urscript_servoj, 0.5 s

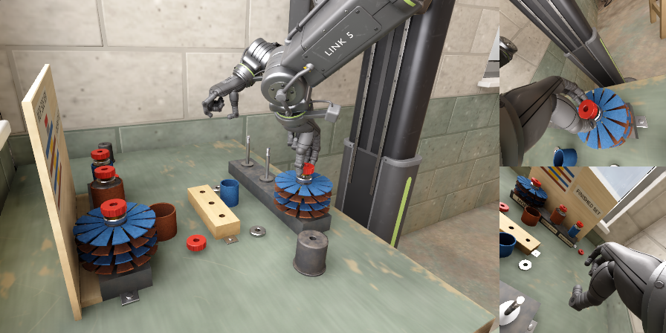R joints -23 23 -27 129 -22 -61 44, 351 -142 152, 18 0 -98, 98 -3 18, 26, tips 13 13 90, 13 66 91, 5 37 62, -8 34 55, -18 33 50. L joints 75 42 -124 105 110 -50 -102, 292 149 125, 0 1 -100, 84 54 0, 36, tips 13 -15 105, 20 -63 105, 5 -64 106, -8 -34 49, -19 -34 44. Torso joints 932. Base. Camera 658 595 358, -44 -81 -39, -89 46 4
servoj([-0.3992, 0.4097, -0.4796, 2.2538, -0.3869, -1.0593, 0.7599]) # right
rq_move(173) # right
set_thumb([0.013, 0.013, 0.090]) # right
set_index([0.013, 0.066, 0.091]) # right
set_middle([0.005, 0.037, 0.062]) # right
set_ring([-0.008, 0.034, 0.055]) # right
set_little([-0.018, 0.033, 0.050]) # right
servoj([1.3083, 0.7343, -2.1725, 1.8350, 1.9195, -0.8700, -1.7825]) # left
rq_move(141) # left
set_thumb([0.013, -0.015, 0.105]) # left
set_index([0.020, -0.063, 0.105]) # left
set_middle([0.005, -0.064, 0.106]) # left
set_ring([-0.008, -0.034, 0.049]) # left
set_little([-0.019, -0.034, 0.044]) # left
set_torso([0.932])
set_base([0.000, 0.000, 0.0000])

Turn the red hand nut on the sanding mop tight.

servoj([-0.3984, 0.4092, -0.4799, 2.2550, -0.3873, -1.0619, 0.7589]) # right
set_little([-0.018, 0.033, 0.049]) # right
servoj([1.0296, 1.0743, -1.9689, 2.0868, 1.0877, -0.3926, -0.3918]) # left
rq_move(138) # left
set_index([0.020, -0.064, 0.105]) # left
set_ring([-0.008, -0.033, 0.055]) # left
set_little([-0.018, -0.033, 0.049]) # left
set_base([0.000, 0.000, 0.0002])
